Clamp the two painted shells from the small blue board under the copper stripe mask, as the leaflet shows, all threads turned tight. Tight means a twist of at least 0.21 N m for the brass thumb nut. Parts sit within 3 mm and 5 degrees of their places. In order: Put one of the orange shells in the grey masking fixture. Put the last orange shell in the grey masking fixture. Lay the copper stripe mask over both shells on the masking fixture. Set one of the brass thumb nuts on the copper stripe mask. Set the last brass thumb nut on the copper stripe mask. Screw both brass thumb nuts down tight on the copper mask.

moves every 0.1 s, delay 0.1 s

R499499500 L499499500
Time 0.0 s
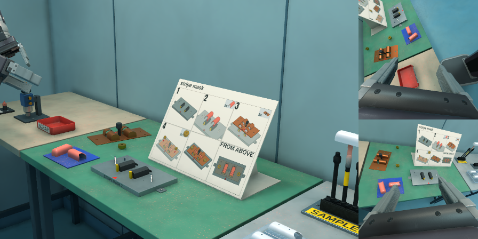C517 R392574577580552530554460426094e340476566 L340583677544573448410537476094e295475696

B500497500
B501490500
L500500500 B502479500
B504469500
B505459500
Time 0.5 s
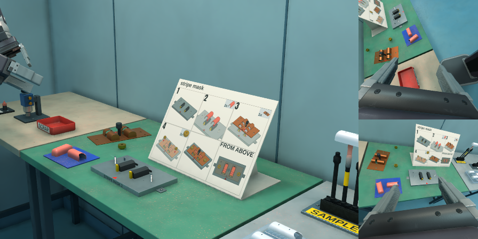C517 R395573573580552530554460426094e343476562 L343583674545573448411537476094e298475693

B506451500
B506444500
B507440500
B507437500
B507434500
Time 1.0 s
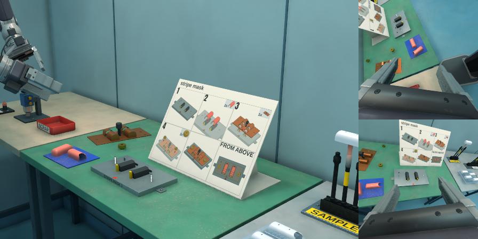C517 R415574551580552530554460426094e361476542 L364583652544573448410537476094e316475673

B507434500
B507437500
R499499501 B507441500
B506447500
B505454500
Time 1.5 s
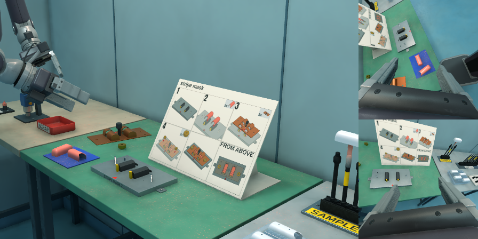C517 R439574525580552531554461426094e384476517 L387583626544574449410537476094e339475648

B504462500
B503471500
B502481500
B501491500
B502494500
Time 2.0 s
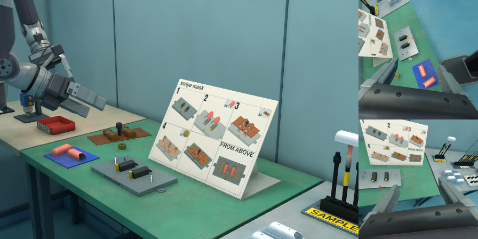C517 R450574513580552531554460426094e396475503 L398583614544574449410537476094e352475634

B505488500
B508477500
B511467500
B515457500
B518449500
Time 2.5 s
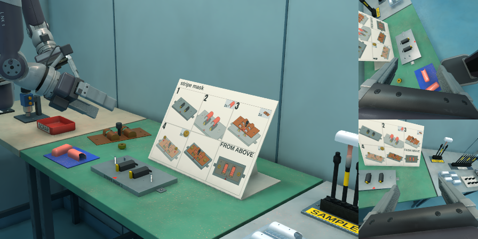C517 R458573507580552530554460426094e404476497 L406583608545573448410537476094e360475628

B519444500
B521440500
B522437500
B522435500
B522436500
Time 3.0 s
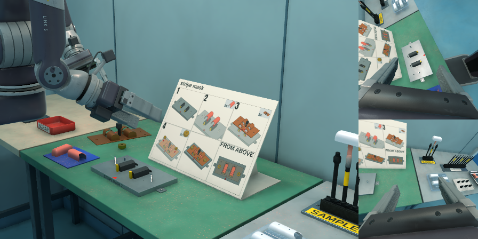C517 R486574488580552530554460426094e431476479 L434583589544573448410537476094e386475609

B521439500
B520443500
B518448500
B515456500
B512465500
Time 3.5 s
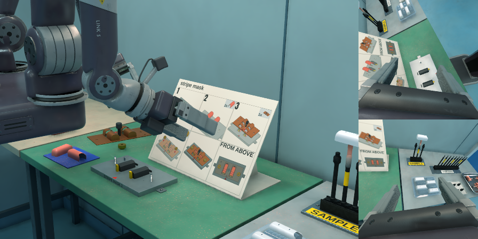C517 R513574469580552531554460426094e458476459 L461583569544573449410537476094e413475590

B509474500
B506484500
B503493500
hold
hold
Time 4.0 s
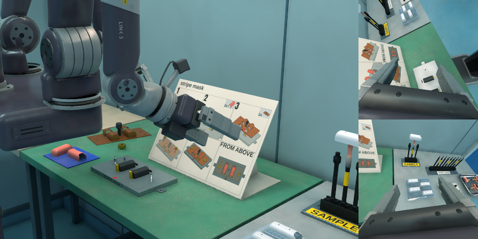C517 R522574463580552531554460426094e469475452 L470583563544573448410537476094e424475583

hold
hold
hold
hold
hold
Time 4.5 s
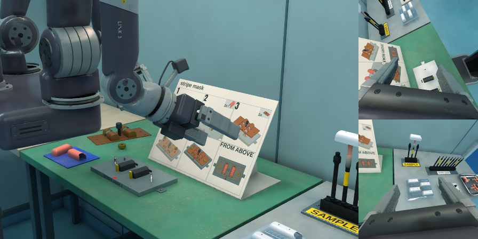C517 R522574463580552531554460426094e469476452 L470583563544573448410537476094e424475582

hold
L490503507500500501500
L481508514502499503460
L470514523505496508460
L460518531508493514474
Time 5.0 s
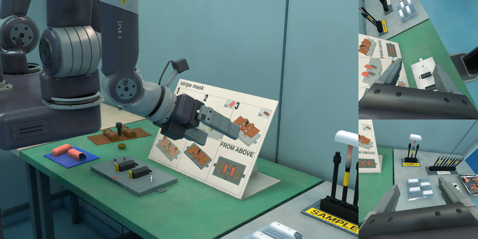C517 R521574463580552531554460426094e469476452 L464586568543576451410535475061e423476585

L450522539513489522500
L445525543518486529500
L444527544523482532500
L445529544527480533500
L447532543530479531500
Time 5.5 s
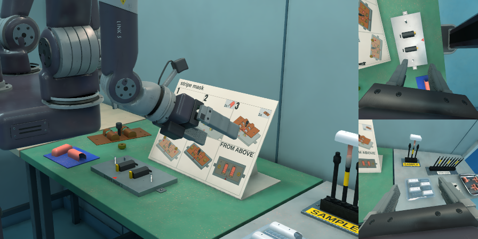C517 R521574463580552531554460426094e469476452 L438598589511598485409504458050e420473589

L449536542531480528500
L452541538530482524500
L459545533526486519500
L470545524519491512500
L478542517512495507500
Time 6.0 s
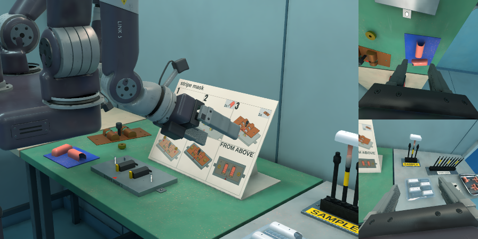C517 R521574463580552530554460426094e469476452 L415620610468590530428497431050e440496597

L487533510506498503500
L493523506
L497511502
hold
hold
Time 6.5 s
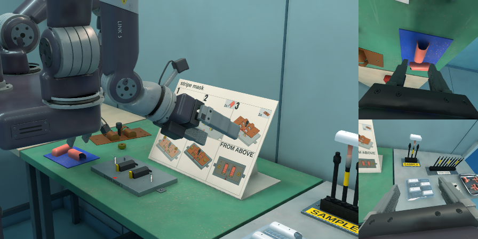C517 R521574463580552530554460426094e469476452 L410633614463586536430499429050e444516602

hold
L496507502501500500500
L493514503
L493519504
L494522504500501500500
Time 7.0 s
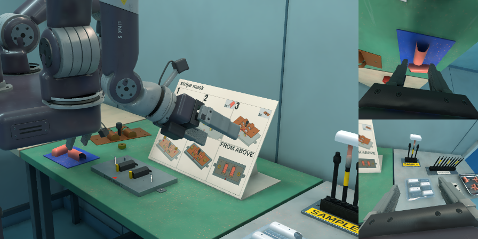C517 R521574463580552531554460426094e469476452 L408638615463586536430500429050e443521604

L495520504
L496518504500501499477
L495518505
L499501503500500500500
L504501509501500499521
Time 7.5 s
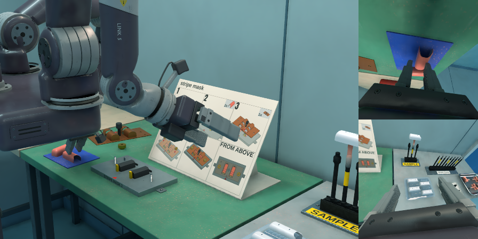C517 R521574462580552531554460426094e469476452 L406640613461585535429497429028e443525606

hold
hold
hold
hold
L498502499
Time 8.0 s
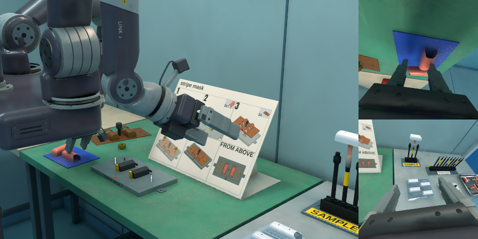C517 R522574463580552531554460426094e469476452 L408640616461585536429497429049e443523606

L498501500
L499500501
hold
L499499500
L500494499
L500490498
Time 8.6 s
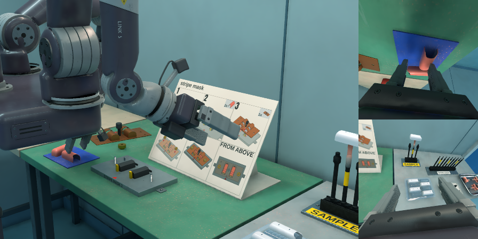C517 R521574463580552531554460426094e469476452 L408639616462585536429498429050e443523605

L497489494500500499500
L492490491500499498500
L491494491500499497500
L492498493500499498500
L495499497
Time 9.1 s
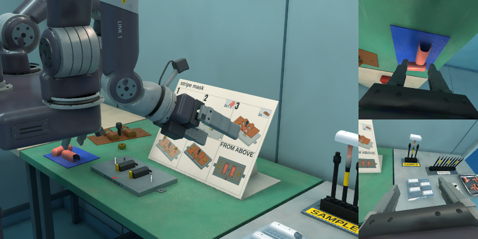C517 R521574463580552530554460426094e469476452 L405635612464586536430500429050e441518604

hold
hold
hold
L498506501
L496512502
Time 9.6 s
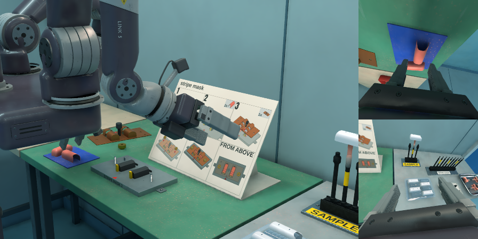C517 R521574463580552530554460426094e469476452 L404635612464586535430500428050e441518604

L495517503
L496519504
L496517503
L497512502
L498506501
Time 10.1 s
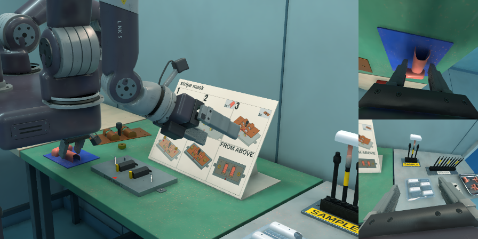C517 R521574463580552530554460426094e469476452 L402644613464586535430500428050e440527607

hold
hold
L499500500500500500477
L499500500
hold
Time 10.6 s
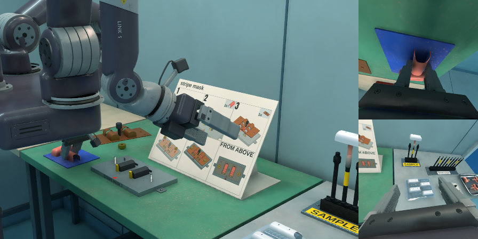C517 R521574463580552530554460426094e469476452 L402645613464586535430500428029e439529608

hold
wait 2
L499489500
L500477499500501500500
L506465497500506500500
L514457494500512500500
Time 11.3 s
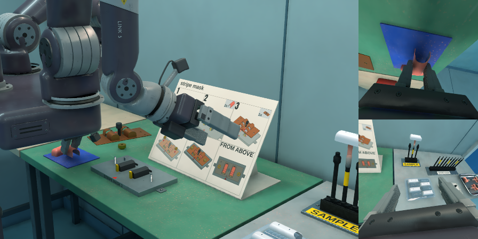C517 R521574463580552530554460426094e469476452 L403638613465586536429500430029e439524607

L526461489500522500500
L536470485500530500500
L541479483500534500500
L542486482500535500500
L542491481500535500500
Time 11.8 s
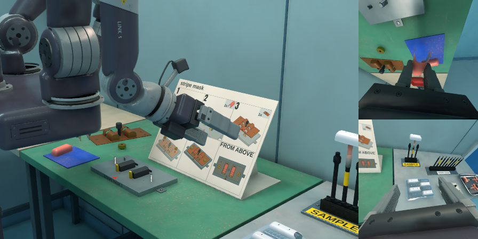C517 R521574463580552530554460426094e469476452 L419622606485587548404500470029e446506589

L543493481500535500500
L543495480500535499500
L542498480500535499500
L542501479500536500500
L542504479500535500500
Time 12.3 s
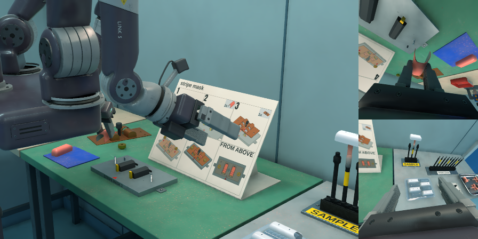C517 R521574463580552530554460426094e469476452 L441619595517586548406500533029e450503571

L538508481500532499500
L532512483499527499500
L521515489499518499500
L510516495499509499500
L503510499
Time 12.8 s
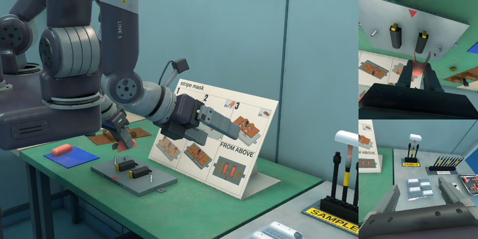C517 R521574463580552530554460426094e469476452 L457626586536586535430500572029e452507567

L500503500500501500500
L499500500
hold
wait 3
L499499501
hold
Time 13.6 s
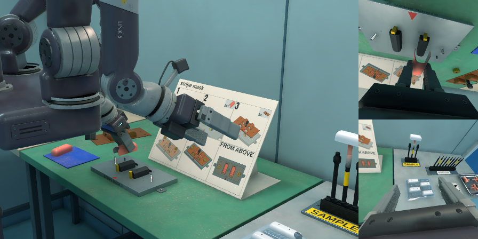C517 R521574463580552531554460426094e469476452 L457627586537587534431500573029e453510568

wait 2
L497505501
L496511502499500501500
L497513502
L498514501
L498514501
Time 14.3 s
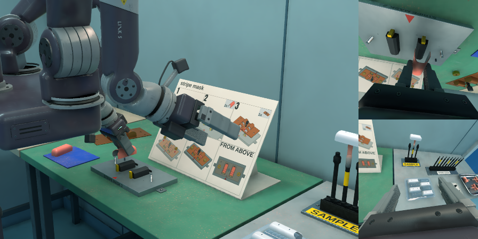C517 R521574463580552531554460426094e469476452 L457631586536587534431500573029e454514569

L498514500
L498514500499500501500
L498514500
L499513501
L498511501
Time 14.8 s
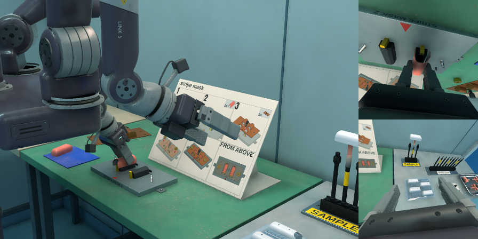C517 R521574463580552531554460426094e469476452 L456639586535588533431500573029e455522570

L498506501
L498502500500500500497
hold
hold
hold
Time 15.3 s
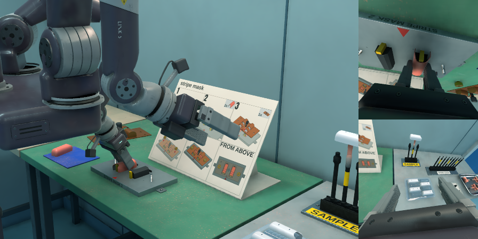C517 R521574463580552531554460426094e469476452 L456642586535588533432500573029e456525570

hold
L498500501500500500516
hold
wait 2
L499494499
L497485498
